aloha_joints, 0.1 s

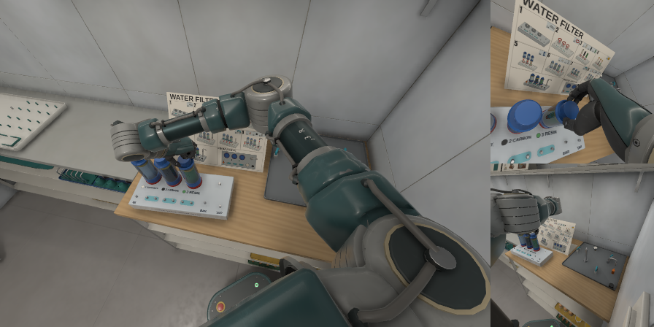R joints 80 15 -98 90 56 -108 139, 547 -19 213, 1 0 -100, 43 -90 1, 33, tips 14 22 124, 24 70 125, 6 71 125, -10 41 57, -22 41 52. Torso joints 830. Base. Head -27 56. Camera 119 -34 739, 50 -25 -83, -45 -89 0
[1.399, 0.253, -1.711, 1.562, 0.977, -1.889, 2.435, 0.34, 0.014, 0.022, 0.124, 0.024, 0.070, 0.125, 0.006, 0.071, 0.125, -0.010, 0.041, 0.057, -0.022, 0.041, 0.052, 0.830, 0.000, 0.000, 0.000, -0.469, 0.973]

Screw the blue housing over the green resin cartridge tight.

[1.409, 0.228, -1.720, 1.516, 1.036, -1.912, 2.499, 0.19, 0.017, 0.039, 0.120, 0.023, 0.061, 0.123, 0.006, 0.062, 0.122, -0.010, 0.043, 0.056, -0.022, 0.042, 0.051, 0.830, 0.000, 0.000, 0.000, -0.468, 0.972]
